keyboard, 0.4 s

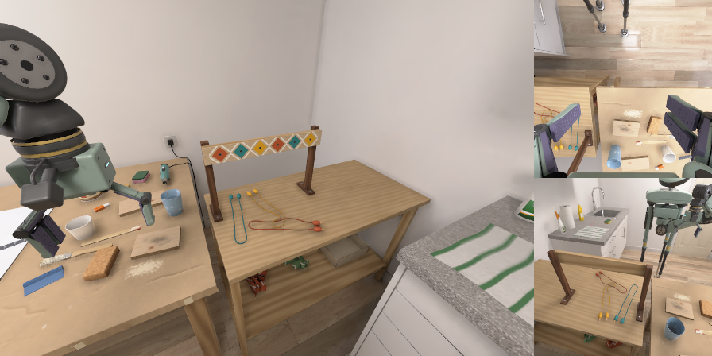R -268 250 235, 0 100 0, -91 0 -41, 120. Base. Camera 1360, 0 51 86, 100 0 0

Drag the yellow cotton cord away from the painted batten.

B 94 -59 -7.3
